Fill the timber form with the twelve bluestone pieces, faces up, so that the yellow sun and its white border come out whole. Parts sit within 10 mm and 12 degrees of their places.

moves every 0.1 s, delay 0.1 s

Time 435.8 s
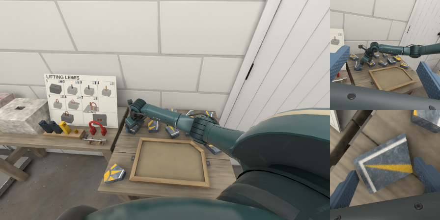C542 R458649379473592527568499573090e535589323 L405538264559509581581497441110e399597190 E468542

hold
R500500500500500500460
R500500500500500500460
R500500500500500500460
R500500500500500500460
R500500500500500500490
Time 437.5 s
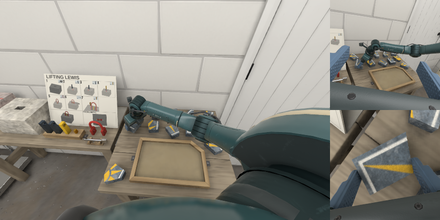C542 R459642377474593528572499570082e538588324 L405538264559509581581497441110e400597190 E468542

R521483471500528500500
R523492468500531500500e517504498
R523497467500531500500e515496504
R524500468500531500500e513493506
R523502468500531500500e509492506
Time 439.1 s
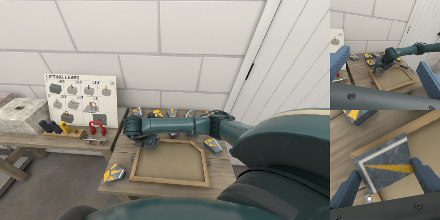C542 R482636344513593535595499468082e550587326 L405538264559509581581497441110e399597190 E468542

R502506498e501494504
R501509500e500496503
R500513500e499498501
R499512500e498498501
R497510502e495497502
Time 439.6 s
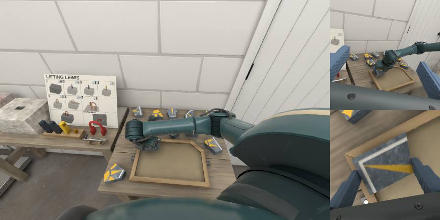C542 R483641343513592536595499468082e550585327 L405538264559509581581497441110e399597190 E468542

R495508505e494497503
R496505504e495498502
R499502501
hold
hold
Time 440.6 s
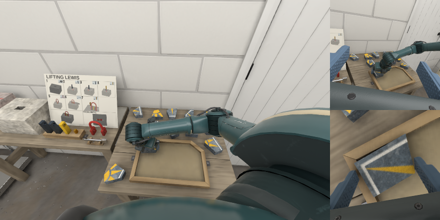C542 R482645345513592536595499468091e548584328 L405538264559509581581497441110e399597190 E468542

R499484499
R493476493500502500500e492489507
R483475482499505500500e478483510
R473480472499507500496e464480509
R467489467499508500500e457485503
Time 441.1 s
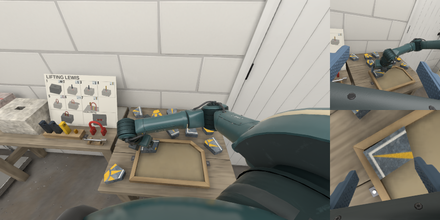C542 R476636339514593535593499463091e544580331 L405538264559509581581497441110e399597190 E468542

R465496464498509500500e454490496
R465500463498509501500e455498489
R465504464499509501500
R467508466499508501500
R471510471499507501500
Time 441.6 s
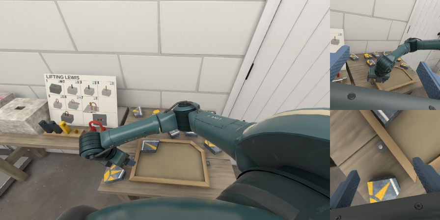C542 R457635320519594530586499448087e520576327 L405538264559509581581497441110e399597190 E468542

R478511478499506501500
R486508486
R494504494499501501500
hold
hold
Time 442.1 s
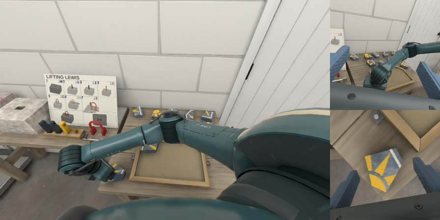C542 R449639311520594527582499442087e509580319 L405538264559509581581497441110e399597190 E468542

hold
R501508503
R502516505
R502520504500500499500
R501519502500499499490
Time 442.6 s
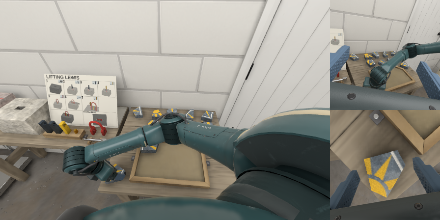C542 R449643313520594527582499442087e509581318 L405538264559509581581497441110e399597190 E468542

R501515500
R500509500
R499505500
hold
hold
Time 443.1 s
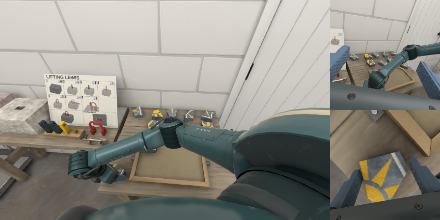C542 R449649313521594527582498443077e509583316 L405538264559509581581497441110e399597190 E468542

R500500500500500500460
R501500500500500500460
R500500500500500500460
R500500500500500500490
R500500500500500501490
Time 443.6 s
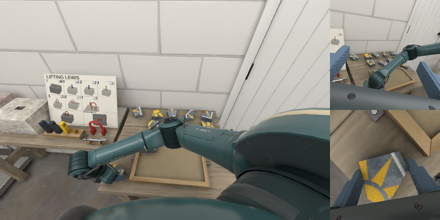C542 R449649313521594527582498443070e509583316 L405538264559509581581497441110e399597190 E468542

R500500500500500500490
hold
hold
hold
hold
R500488500
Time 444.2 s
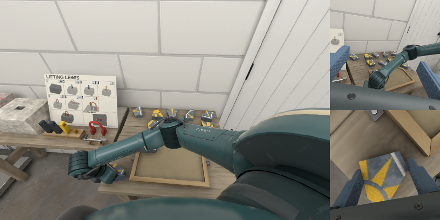C542 R449649313521594527582498443070e509583316 L405538264559509581581497441110e399597190 E468542

R502476501500499500500
R509468506500491501500
R518468511500481500500
R526475516500474500500
R530486518500469499500
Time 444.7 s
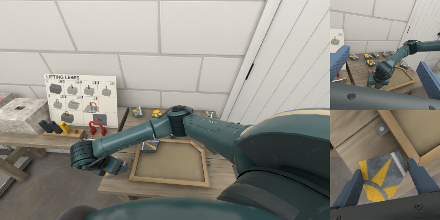C542 R455636316514594530592499460070e515578324 L405538264559509581581497441110e399597190 E468542

R532494519500467499500
R532498519500467500500
R531500519500467500500
R531500520500467499500
R531499520499468499500
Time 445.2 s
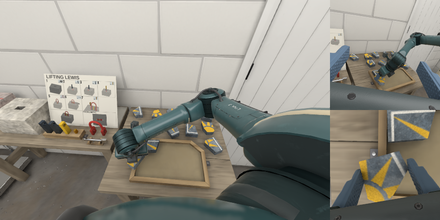C542 R472634327494594533598499522070e541569336 L405538264559509581581497441110e399597190 E468542

R532499519499467500500
R532500519500467500500e553478498
R531501519500467500500e549478494
R530503519500468500500e543480491
R528505518500470500500e536483490
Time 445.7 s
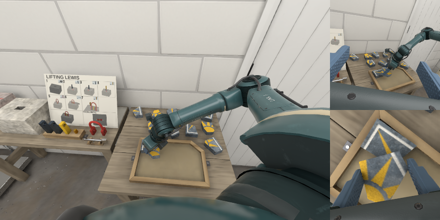C542 R489635337476594522566499575070e570558336 L405538264559509581581497441110e399597190 E468542

R523504515500475500500e527487491
R517503511501481500500e518491493
R509502506501490500500e507495497
hold
hold
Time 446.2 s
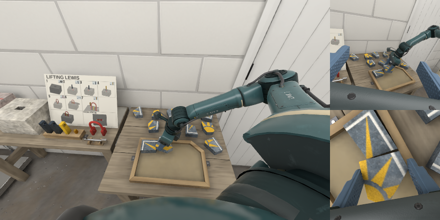C542 R499637343469594514537499593070e583552332 L405538264559509581581497441110e399597190 E468542

hold
hold
R501499500500499500500
R501499499
hold
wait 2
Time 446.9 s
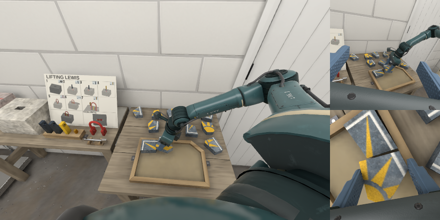C542 R499637343469594513537499593070e583552332 L405538264559509581581497441110e399597190 E468542

R501501499
R502503499500500501500
R502508500
R501512500
R500514500
R499513500
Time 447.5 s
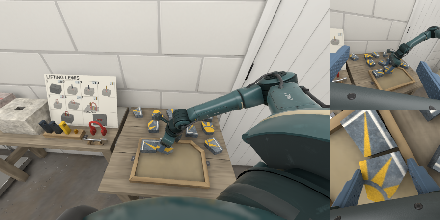C542 R500640343469594513537499593070e583554332 L405538264559509581581497441110e399597190 E468542

R499511501
R499508502
R499505502
R500503501
hold
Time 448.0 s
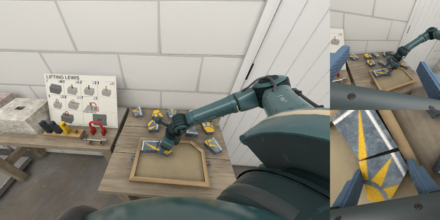C542 R499646344469594513537499593070e581556332 L405538264559509581581497441110e399597190 E468542

R500500499500501500500
hold
hold
R500501500500500500510
R500501500500500500508
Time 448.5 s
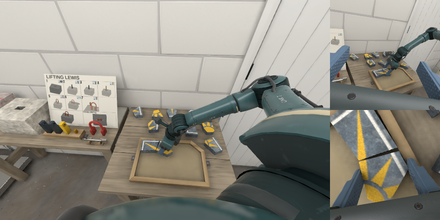C542 R499646344469594514537499593070e581557332 L405538264559509581581497441110e399597190 E468542

hold
hold
R500498500
R500489500
R500480503500502501500
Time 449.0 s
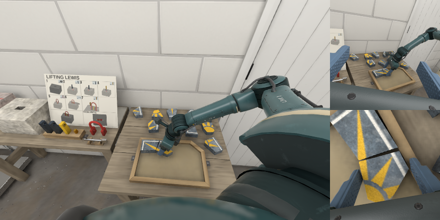C542 R499646344469594514537499593078e581557332 L405538264559509581581497441110e399597190 E468542

R503476516500510501500
R506477530500518500505
R509484540500525500500
R510491546501529501500e496495503
R510496549501530501500
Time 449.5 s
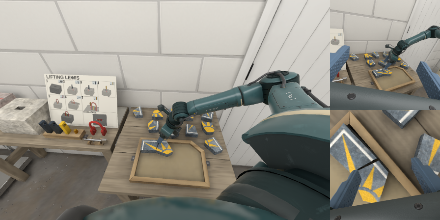C542 R501636355473594521559499581083e584553332 L405538264559509581581497441110e400597190 E468542

R510499549501530500500
R509500548501530500500
R510500549502530501500
R510501548502530501500
R510502547501530500500
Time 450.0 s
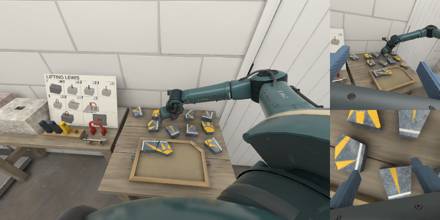C542 R507634382488593535594499535083e576553335 L405538264559509581581497442110e399597190 E468542

R509505545501528500500
R508508542501526500500
R507509534501521499500
R505508525501515499500
R502505513501508500500
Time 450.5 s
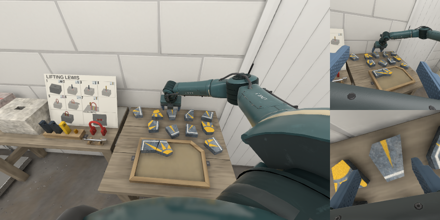C542 R512638405507593537599499485083e560558339 L405538264559509581581497442110e399597190 E468542

hold
hold
hold
R502508504
R503516507
